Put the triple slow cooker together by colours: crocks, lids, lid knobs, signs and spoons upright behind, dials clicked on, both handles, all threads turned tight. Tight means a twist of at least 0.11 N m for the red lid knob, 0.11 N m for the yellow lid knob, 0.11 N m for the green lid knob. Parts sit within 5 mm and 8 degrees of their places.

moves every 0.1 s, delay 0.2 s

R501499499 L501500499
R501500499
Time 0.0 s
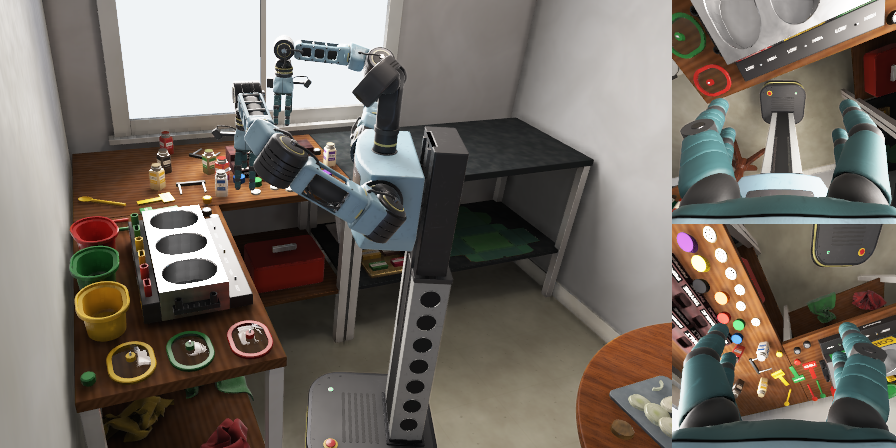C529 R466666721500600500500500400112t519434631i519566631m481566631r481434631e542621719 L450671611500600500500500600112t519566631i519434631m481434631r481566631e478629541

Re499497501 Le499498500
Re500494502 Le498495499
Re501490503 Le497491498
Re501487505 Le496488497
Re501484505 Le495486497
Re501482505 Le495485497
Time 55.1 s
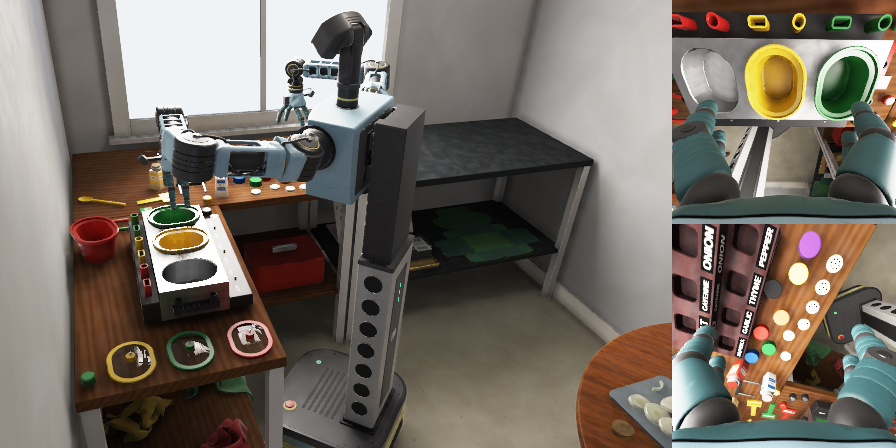C529 R473699786501600499569499427112t519424625i519576625m481576625r481424625e545640761 L399693620500600500464500593112t519576626i519425626m481425626r481575626e429634550

R505506511501498500500
hold
R501500501
hold
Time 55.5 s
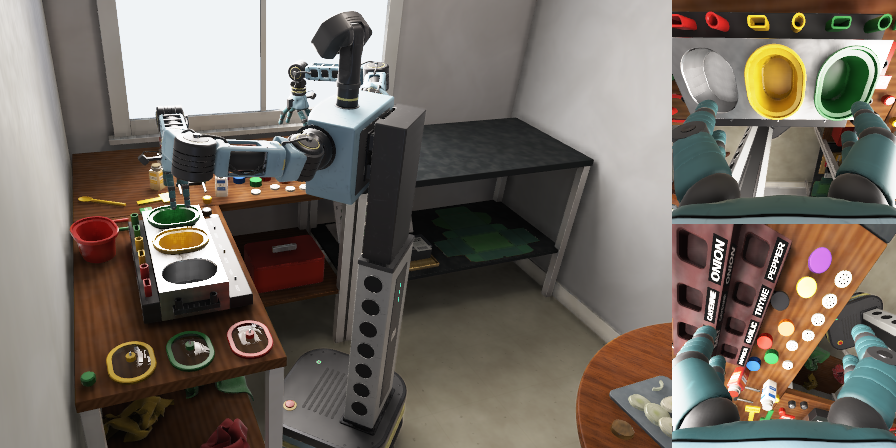C529 R475703793500600500572500430112t519424625i519576625m481576625r481424625e545641761 L399693620500600500464500593112t519576626i519425626m481425626r481575626e429634550

hold
B500500502
B500500507
B500500515
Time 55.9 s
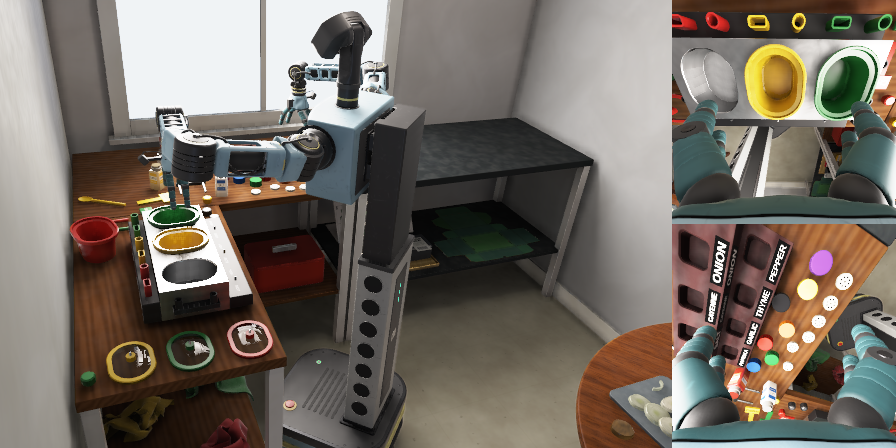C529 R475704793500600500572500431112t519424625i519576625m481576625r481424625e544641761 L399693620500600500464501593112t519576626i519425626m481425626r481575626e429634549

B501500523
B501500531
B501500538
B501500545
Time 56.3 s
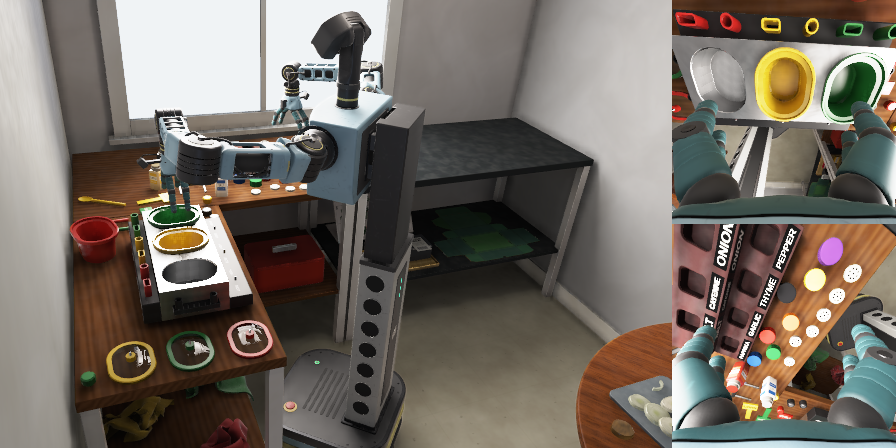C529 R467704791500600500575500434112t519424625i519576625m481576625r481424625e539641762 L400693614500600500459501591112t519576626i519425626m481425626r481575626e432634546

B502501552
B502501559
B502500564
B502500569
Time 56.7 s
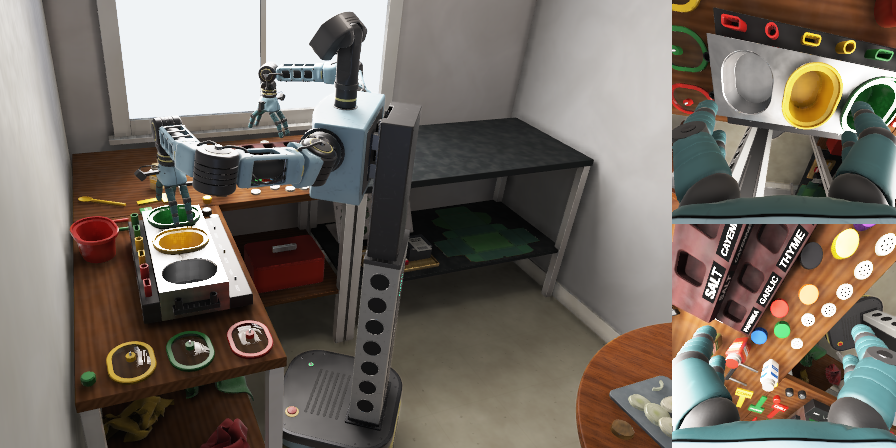C529 R445704781500600500584500445112t519424625i519576625m481576625r481424625e522641762 L403693596500600500447501585112t519576626i519425626m481425626r481575626e444634535

B502501574
B502501578
B502500581
B502500583
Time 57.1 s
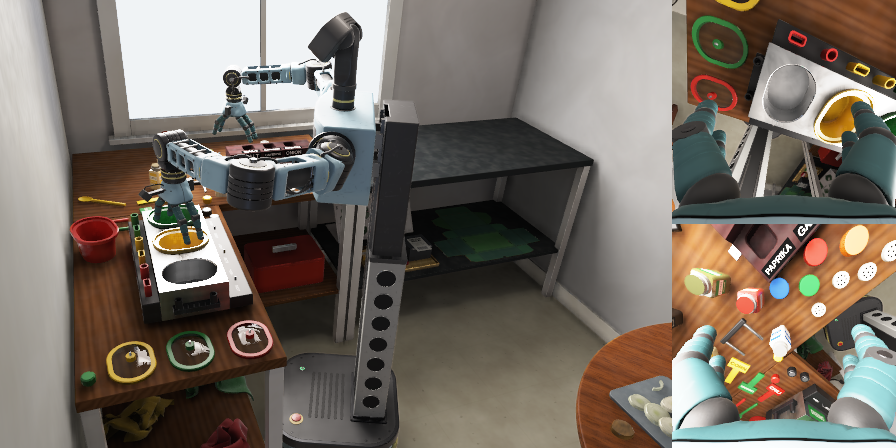C529 R411704758500600500594500467112t519424625i519576625m481576625r481424625e487641757 L414693568501600500428501570112t519576626i519425626m481425626r481575626e471634516

B503501584
B503501585
B502501585
B502501585
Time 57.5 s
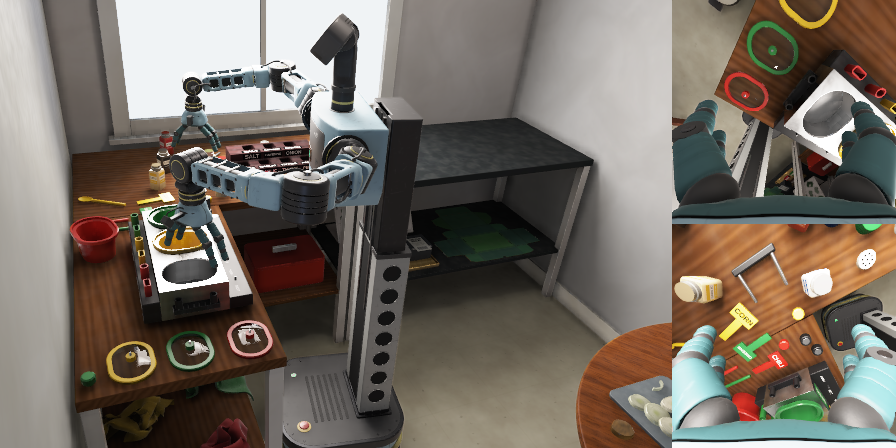C529 R386704730500600500599500488112t519424625i519576625m481576625r481424625e464641748 L429693545500600500415500553112t519576626i519425626m481425626r481575626e492634508

B502500583
B503500581
B502500578
B502501575
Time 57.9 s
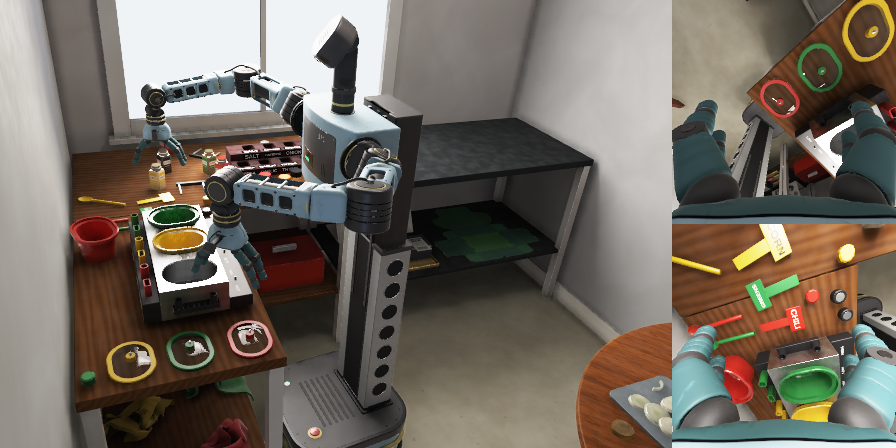C529 R365704692500600500599500513112t519424625i519576625m481576625r481424625e437641729 L453693524500600500405500530112t519576626i519425626m481425626r481575626e523634504

B502501570
B502501565
R502499500 B502500559
B502500553
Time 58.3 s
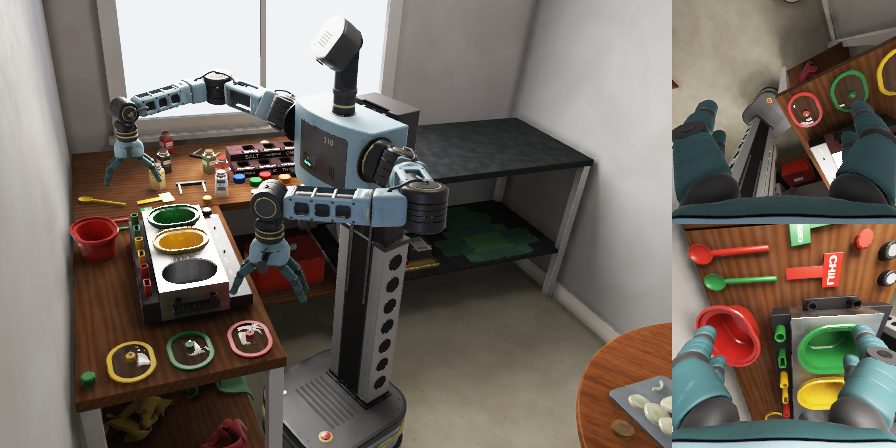C529 R354704652500600500593500536112t519424625i519576625m481576625r481424625e413641701 L480693509500600500400500507112t519576626i519425626m481425626r481575626e556634507

B501500547
B501500540
B501500532
B501500524
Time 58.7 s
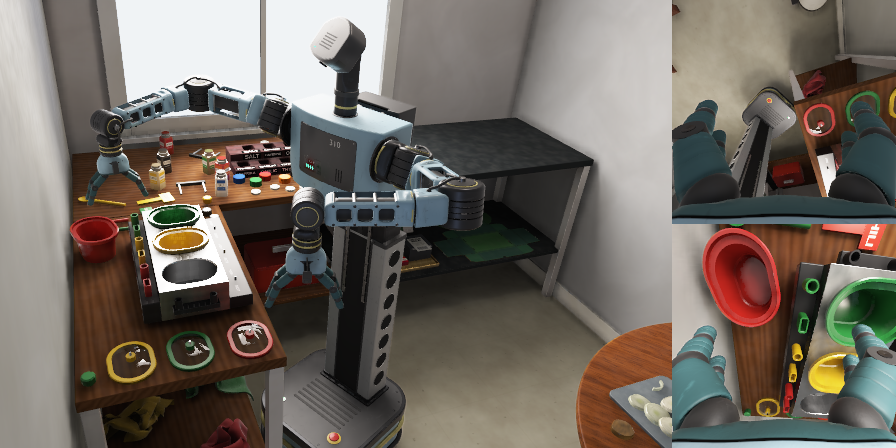C529 R353704628500600500587500549112t519424625i519576625m481576625r481424625e404641685 L497693504500600500400500492112t519576626i519425626m481425626r481575626e573634513

B500500517
B500500509
hold
hold
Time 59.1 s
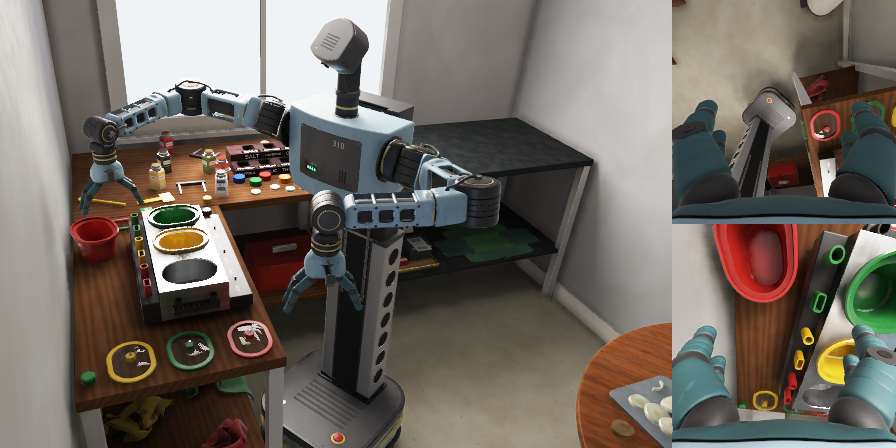C529 R353704618500600500585500553112t519424625i519576625m481576625r481424625e401641679 L503693503500600500401500487112t519576626i519425626m481425626r481575626e578634516

hold
hold
hold
R497503504
R491508509
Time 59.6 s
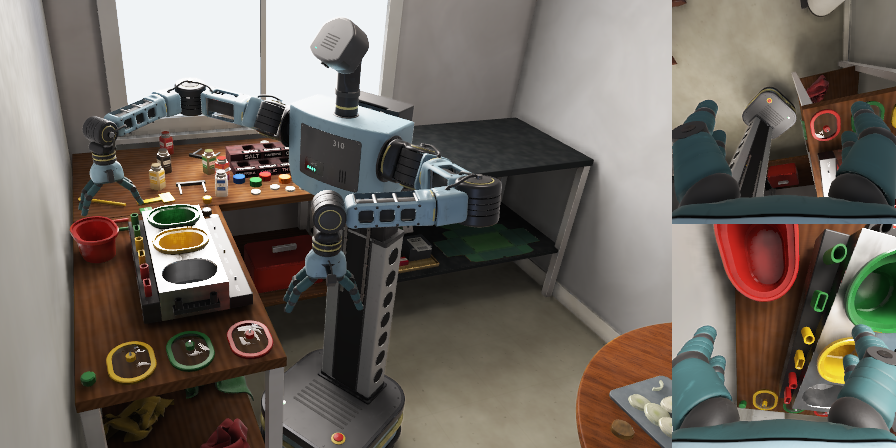C529 R353704618500600500584500553112t519424625i519576625m481576625r481424625e401641678 L503693503500600500401501487112t519576626i519425626m481425626r481575626e579634516

R482517517
R475524523500501500500
R468530529
R464533532500502501500
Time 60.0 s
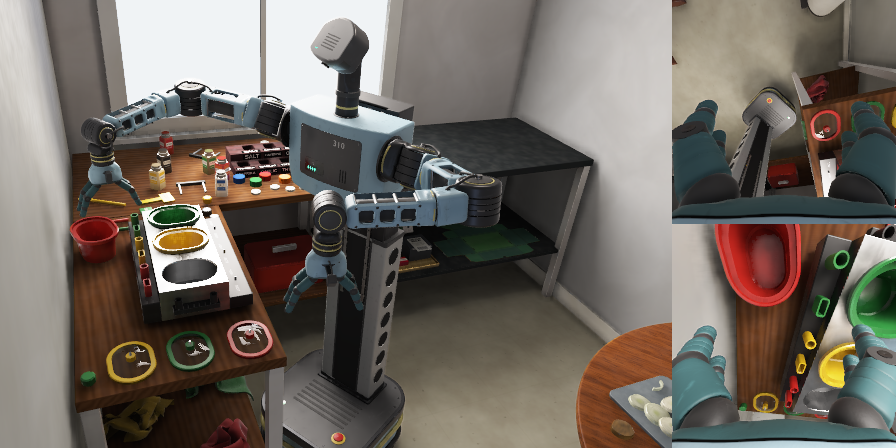C529 R349707621501600500585500553112t519424625i519576625m481576625r481424625e400642677 L504693503500600500401500487112t519576626i519425626m481425626r481575626e579634516

R465532532
R469529528
R476522522500501502500
R483515516
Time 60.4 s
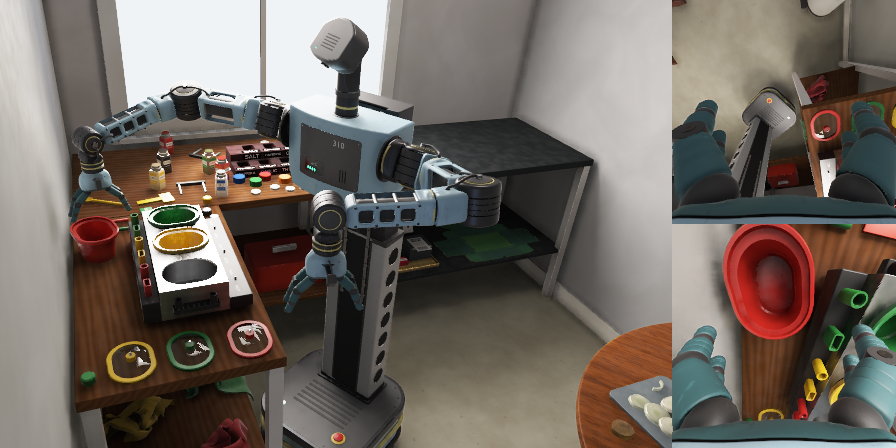C529 R339716629501600500585499552112t519424625i519576625m481576625r481424625e399643673 L503693503500600500401500487112t519576626i519425626m481425626r481575626e579634516

R491508510
R496503505
hold
hold
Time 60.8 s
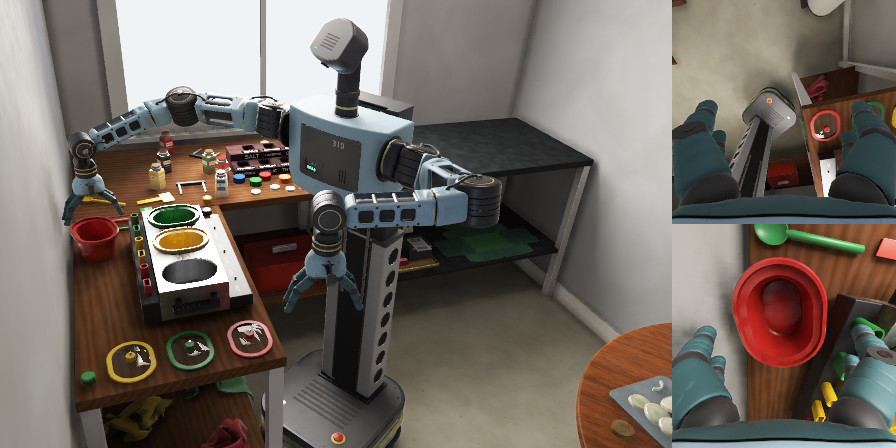C529 R332723635500600500586500551112t519424625i519576625m481576625r481424625e398645668 L503693503500600500401500487112t519576626i519425626m481425626r481575626e579634516

hold
R501505500500498500500
R501511500500496500500
R500519500500493500500
R500524501500492500500
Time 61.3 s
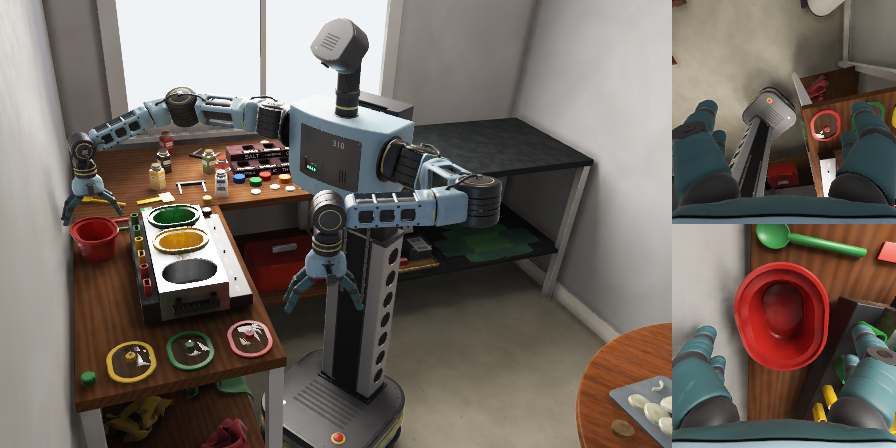C529 R331723635500600500586500552112t519424625i519576625m481576625r481424625e397646668 L503693503500600500401501487112t519576626i519425626m481425626r481575626e579634516

R500524500
R501522501500496500500
R501517500
R501514501
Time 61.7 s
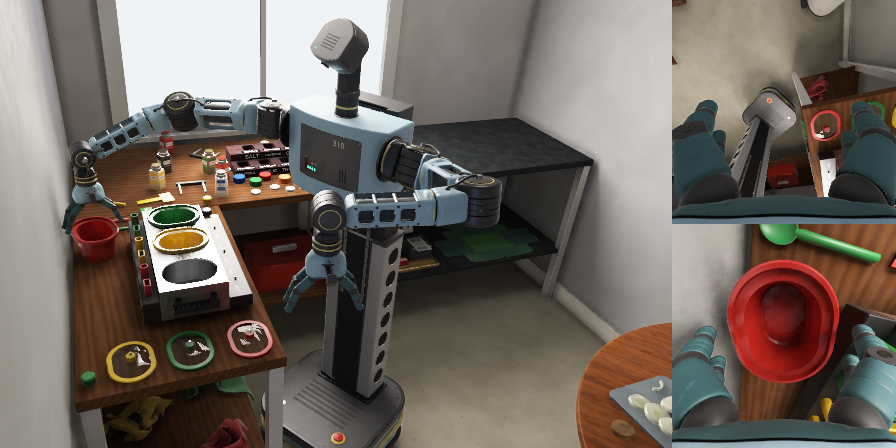C529 R331731635500600500581500558112t519424625i519576625m481576625r481424625e397650663 L503693503500600500401501487112t519576626i519425626m481425626r481575626e579634516

hold
hold
R502500500
hold
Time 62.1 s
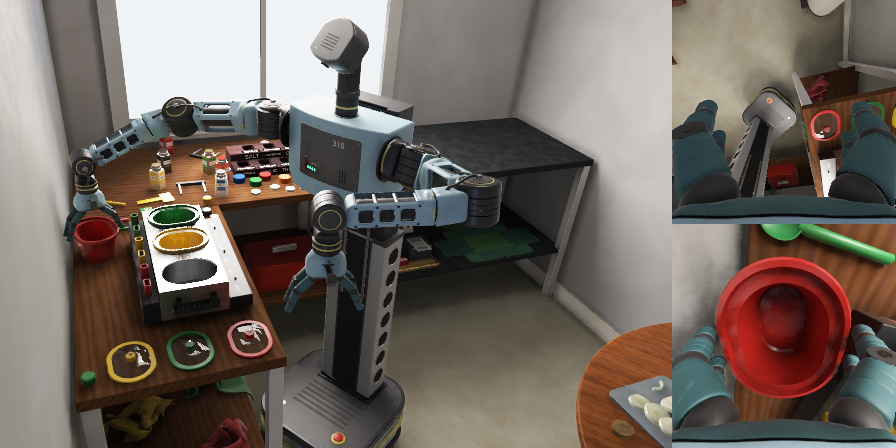C529 R331736636500600500580500559112t519424625i519576625m481576625r481424625e396651662 L503693503500600500401500487112t519576626i519425626m481425626r481575626e579634516

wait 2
Rt500512506i500489506m500489506r500511506
hold
Rt500499500i500489506m500489506r500507504
Rt500502501i500496502m500495502r500503501
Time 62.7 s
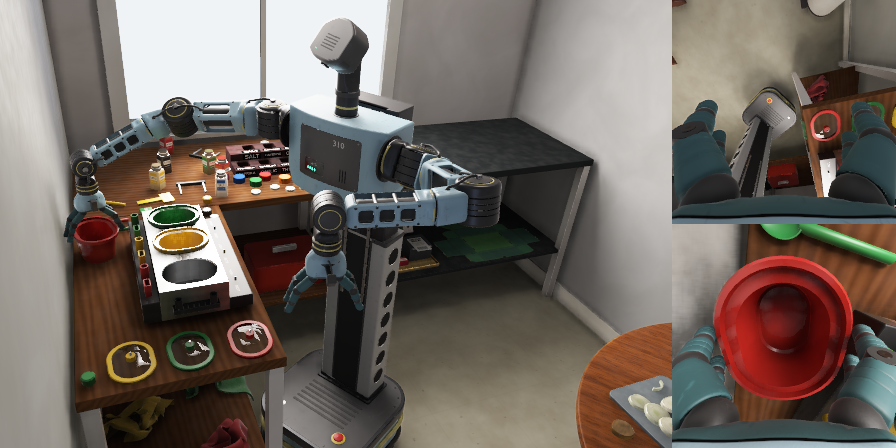C529 R331736635500600500580500559112t519426626i519575626m481575626r481425626e396651662 L503693503500600500401501487112t519576626i519425626m481425626r481575626e579634516

Rt500509503i500486505m500485505r500513504
Rt500518506i500478506m500477506r500525507
R501496500t500519506i500476507m500476507r500527508
R502490501i500476507m500476507
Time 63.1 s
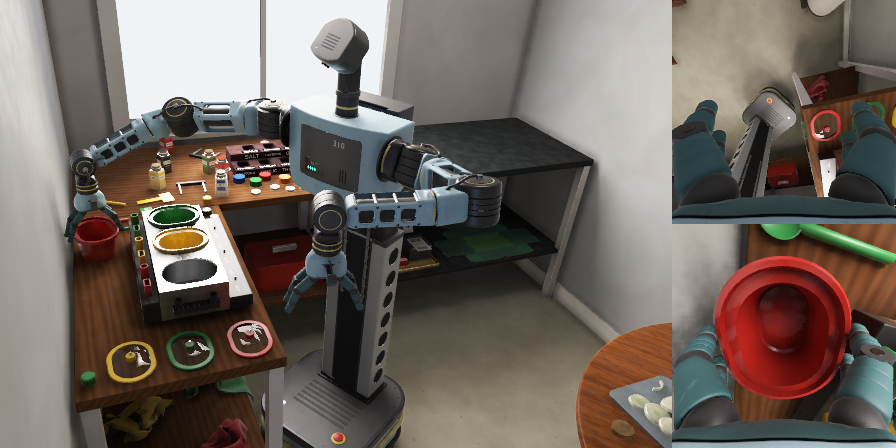C529 R331736635500600500580500559112t519427627i519572628m481572628r481427627e396651662 L503693503500600500401500487112t519576626i519425626m481425626r481575626e579634516

R502479501m500475507
R501466500500499501500
R502453500500496500500
R503441500500492500500
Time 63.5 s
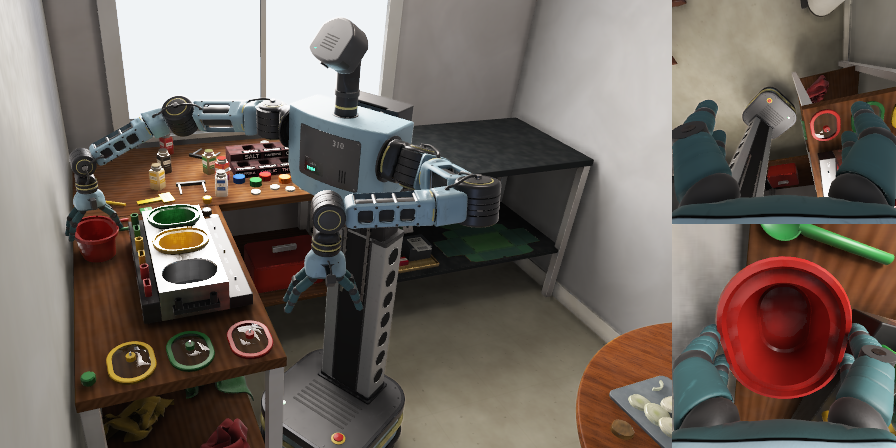C529 R330733636500600500580500559112t519429628i519571628m481572627r481429628e397649664 L503693503501600500401501487112t519576626i519425626m481425626r481575626e579634516

R505434498500488500500
R509430495500485500500
R520437487500481500500
R534449477500479500500
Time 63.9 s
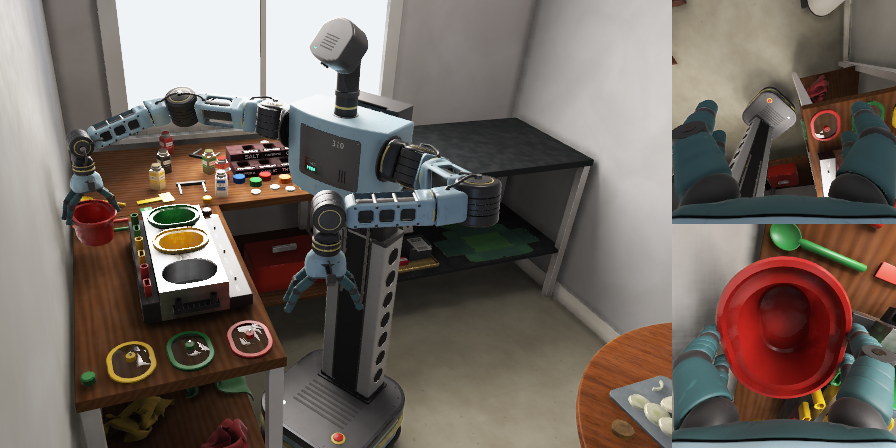C529 R331715635500600500575500566112t519429628i519571628m481572627r481429628e398643671 L503693503501600500401501487112t519576626i519425626m481425626r481575626e579634516

R547466468500477500500
R555480463500475500500
R559491460500474500500
R560495459500473499500
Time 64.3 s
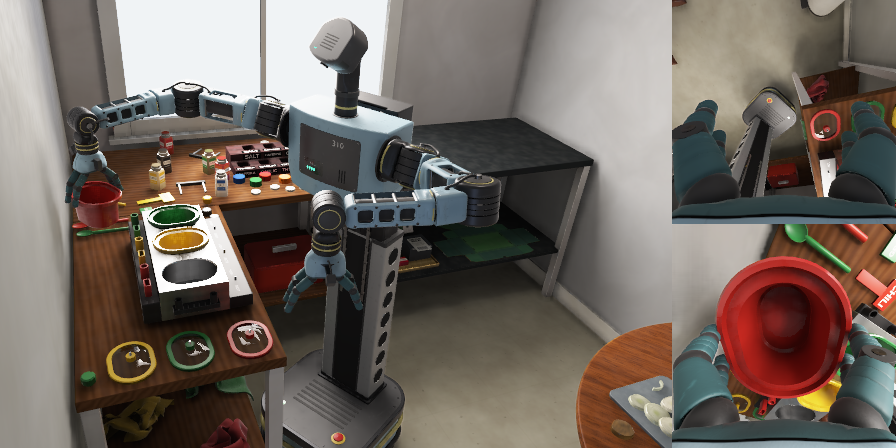C529 R341701628500600500557500582112t519429628i519571628m481572627r481429628e401642678 L503693503501600500401501487112t519576626i519425626m481425626r481575626e579634516

R561498458500473499500
R562498458500472499500
R562498458499472499500e498494493
R562498458499472499500
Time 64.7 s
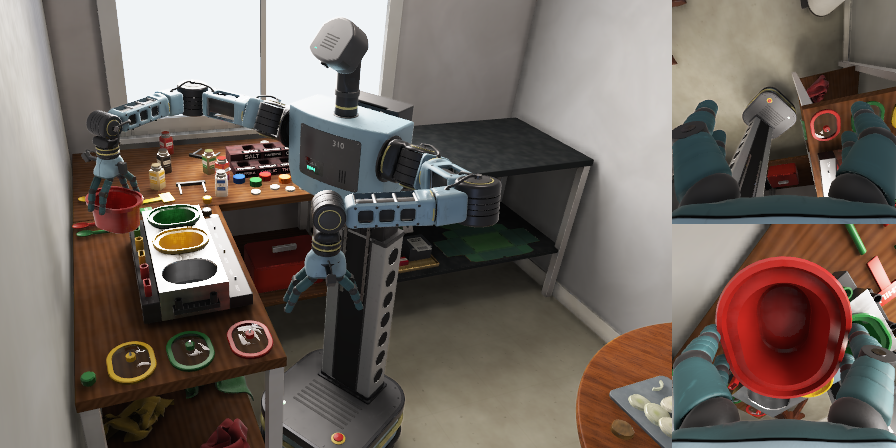C529 R360700616499600501531500595112t519429628i519571628m481572627r481429628e402643681 L503693503501600500401501487112t519576626i519425626m481425626r481575626e579634516

R562498458499473499500
R562498459500474499500
R561498458500476499500
R561498458500477499500
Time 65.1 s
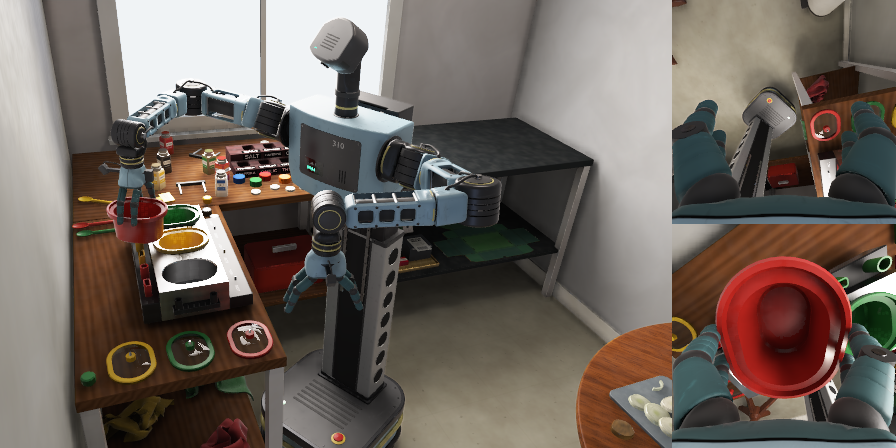C529 R377700605499600500505500600112t519429628i519571628m481572627r481429628e401641678 L503693503501600500401501487112t519576626i519425626m481425626r481575626e579634516

R560498459500479499500e490484462
R558498461500482499500e491485461
R553501466500485499500e493486461
R545505471499489498500e495491464
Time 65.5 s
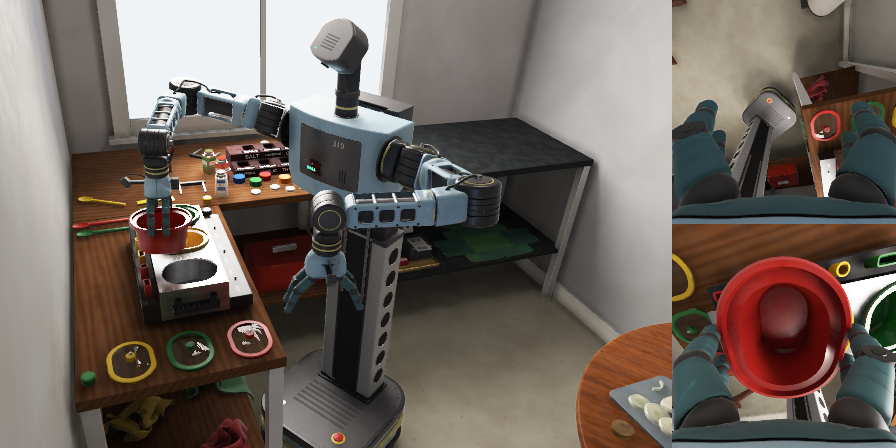C529 R396700592499600500479499598112t519429628i519571628m481572627r481429628e398637669 L503693503501600500401501487112t519576626i519425626m481425626r481575626e579634516

R534510479499493499500e497494470
R522513487499496499500
R512512494
hold
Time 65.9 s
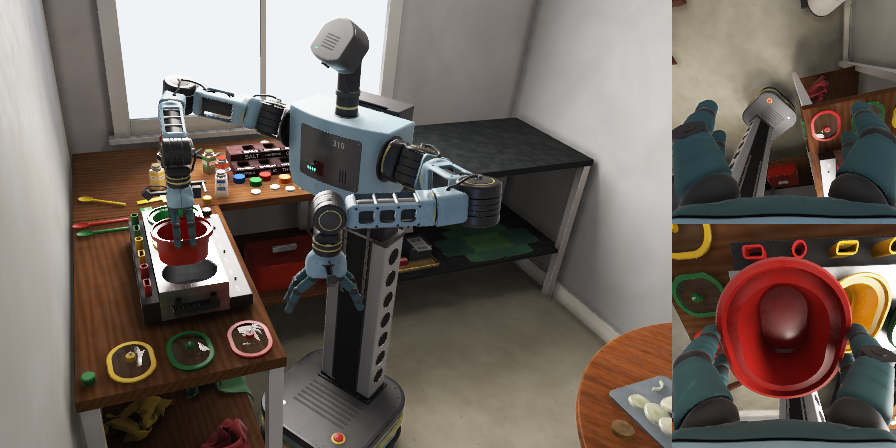C529 R412702582499600500465499594112t519429628i519571628m481572627r481429628e397634656 L504693503500600500401501487112t519576626i519425626m481425626r481575626e579634516

hold
hold
hold
R501504500
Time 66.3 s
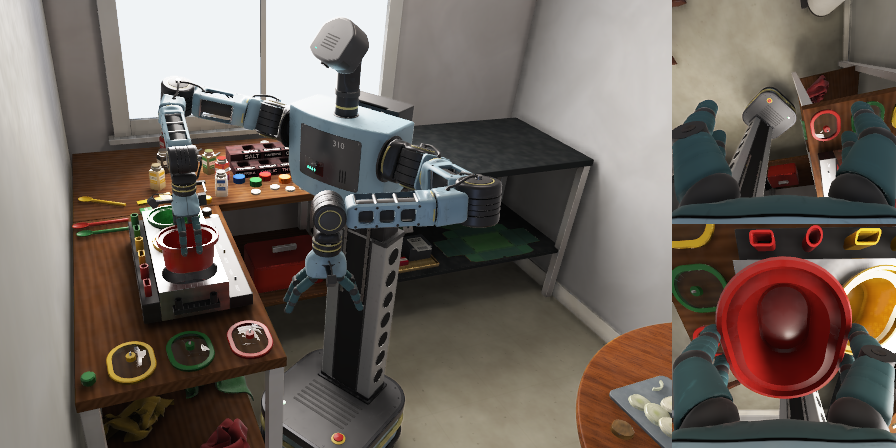C529 R414705581500600500464500593112t519429628i519571628m481572627r481429628e397634655 L503693503500600500401501487112t519576626i519425626m481425626r481575626e579634516

R501512500
R501521501
R501526501
R501529501
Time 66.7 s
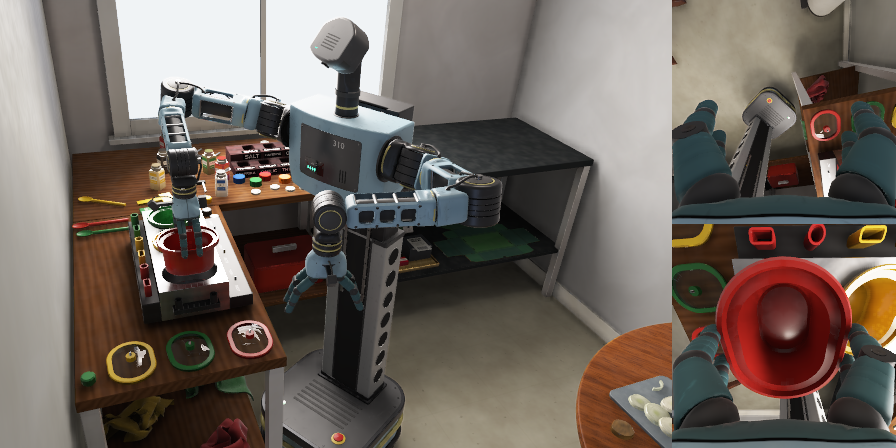C529 R414708581500600500464500593112t519429628i519571628m481572627r481429628e396635654 L504693503500600500401500487112t519576626i519425626m481425626r481575626e579634516

R501530501
R501530501t499517506i501476507m501475507r501524507
R501529501
R501524502
